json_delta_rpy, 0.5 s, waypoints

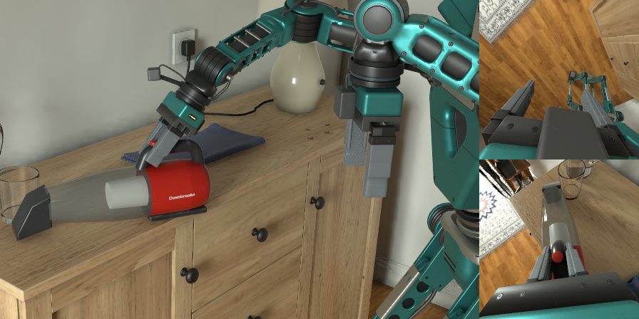R 661 -77 126, 58 18 -80, 29 -96 -1, 29. L 390 413 296, 0 0 -100, 0 -100 0, 94. Camera 687 1356 696, -13 -92 -37, -99 12 4

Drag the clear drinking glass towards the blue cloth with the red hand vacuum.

{"right": {"position": {"x": 2.5, "y": 2.4, "z": 17.6}, "rotation": {"roll": -0.3, "pitch": 1.3, "yaw": -0.1}, "grip": 0.00}, "left": {"position": {"x": -0.4, "y": 0.0, "z": 0.3}}}
